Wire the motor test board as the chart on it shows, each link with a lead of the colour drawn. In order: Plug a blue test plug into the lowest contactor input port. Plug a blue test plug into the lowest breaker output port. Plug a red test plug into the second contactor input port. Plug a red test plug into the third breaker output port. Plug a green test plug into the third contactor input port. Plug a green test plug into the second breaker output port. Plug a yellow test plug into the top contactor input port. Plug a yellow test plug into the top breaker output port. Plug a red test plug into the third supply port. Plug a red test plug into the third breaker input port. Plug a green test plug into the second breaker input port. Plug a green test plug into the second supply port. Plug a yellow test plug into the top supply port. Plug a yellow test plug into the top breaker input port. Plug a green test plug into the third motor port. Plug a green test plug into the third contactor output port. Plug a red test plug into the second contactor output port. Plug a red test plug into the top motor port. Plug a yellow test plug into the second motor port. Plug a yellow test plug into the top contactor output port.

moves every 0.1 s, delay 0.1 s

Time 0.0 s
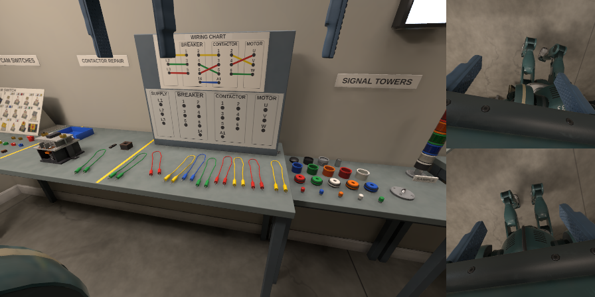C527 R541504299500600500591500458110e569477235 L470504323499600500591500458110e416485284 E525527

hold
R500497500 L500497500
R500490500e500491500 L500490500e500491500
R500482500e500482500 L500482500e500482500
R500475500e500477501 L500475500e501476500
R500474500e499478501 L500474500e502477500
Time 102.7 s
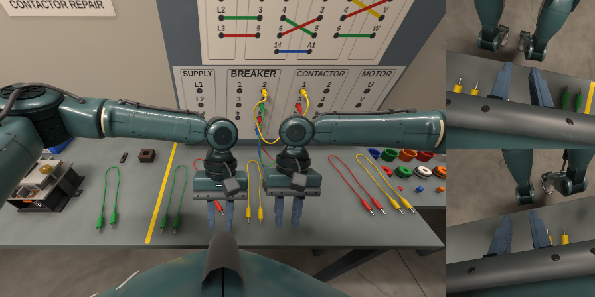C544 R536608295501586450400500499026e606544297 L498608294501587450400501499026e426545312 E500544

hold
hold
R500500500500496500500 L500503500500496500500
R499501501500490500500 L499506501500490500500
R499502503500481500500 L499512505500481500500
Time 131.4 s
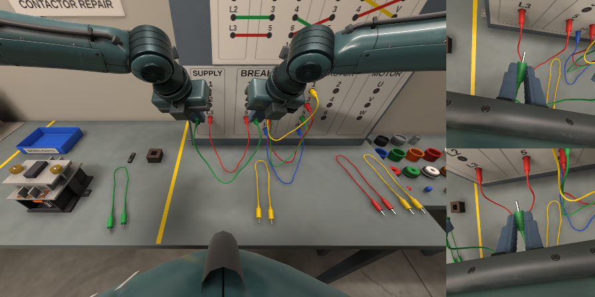C544 R520573352479585548598518511012e600514294 L485573354520586548598483490012e405512297 E500544

R498520544500508502500 L508519544e523516518
R498521531 L503521532
R498516520 L500517521
R499509510 L499509510
L499503503
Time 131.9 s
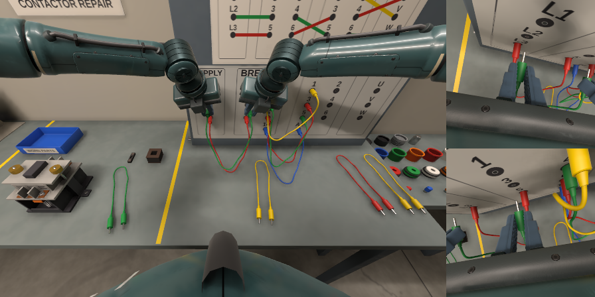C544 R520581370482585550598521500012e591520302 L488582371518585550598479500012e416519305 E500544

hold
L500500500
hold
R500500503 L500500503500499500500
R499500507 L501500507
R499500510 L502500510499499500500
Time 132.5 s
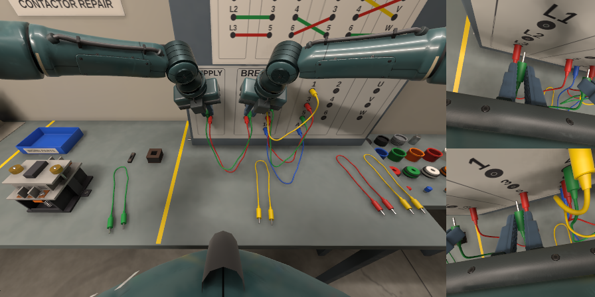C544 R520582371482585550598521500012e591521302 L488582372518585550598479500012e417520306 E500544

R500500510 L501501510
R500500509 L500500509
R500500508 L500500508
R500500507 L500499507
R500500507 L500500506
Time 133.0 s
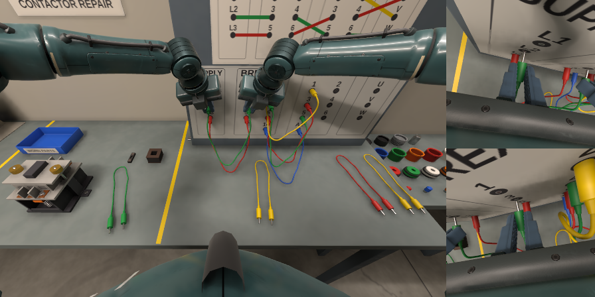C544 R519582376482585550598521500012e589522304 L488582377517585550598479501012e419521307 E500544

L500500505
R500499503
hold
hold
R500499507 L500500506
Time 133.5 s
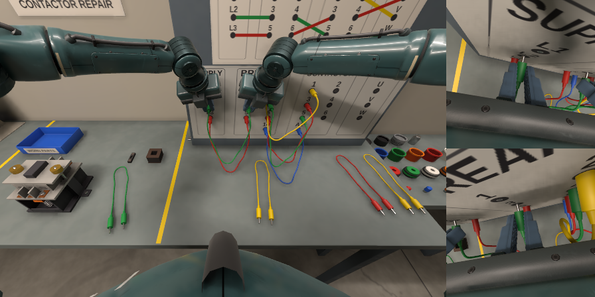C544 R519582377482585549598521500012e588523305 L488582379517585549598479502012e420522308 E500544

R500499511 L500500511501500500500
R500499514502500501500 L500500514502500500500
R500499516504500501500 L500500515504499500500
R500499515 L500500514
Le503497500
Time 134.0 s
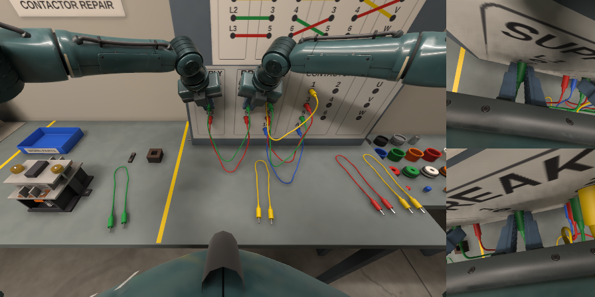C544 R519582381482585549598521501012e586524307 L488582382516585550598480502012e422523309 E500544

hold
hold
hold
R500499507502500500500 L500500507502500499500
R500500503501500500514 L500500503500500499514
R500500502 L500500502
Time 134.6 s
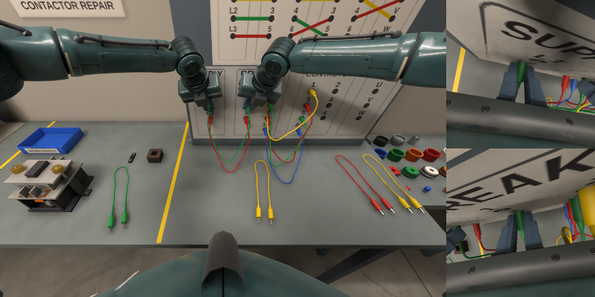C544 R519582381482585549598520501012e586524307 L488582382517585550598480502012e422522309 E500544

R500500502501500501500e500496499
Re500497499
hold
hold
R500499499 L499499499
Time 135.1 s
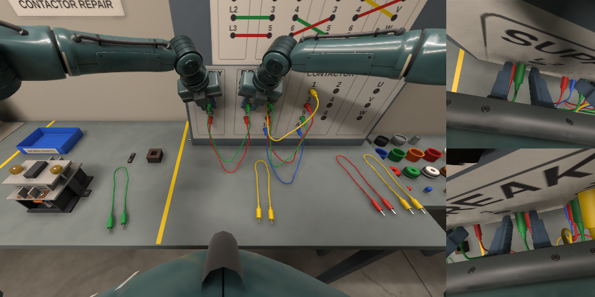C544 R519582380481585549598521501026e586523305 L488582382517585550598479502026e422522308 E500544

R502493493 L498493493500501501500
R504485484500499499500 L497485484
R505479468500497498500 L496480468500503503500
R505478454500494496500 L495479454500506504500e479477483
R508485447501489495500e528484477 L498485447501512505500
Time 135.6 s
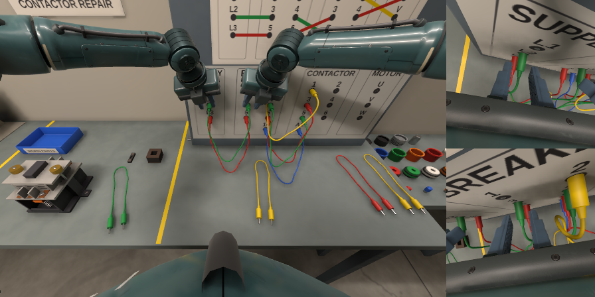C544 R521577373481585549598520503026e591520302 L487577375517585549598481500026e417518305 E500544

R511493446501483494500e532491475 L502493446501517506500
R515501451501476495500e536501473 L507502451500524506500
R518506456501471495500 L511506456500530505500
R520510462501468495500 L514509461501533504500
R521511466502466496500 L515511465501534504500
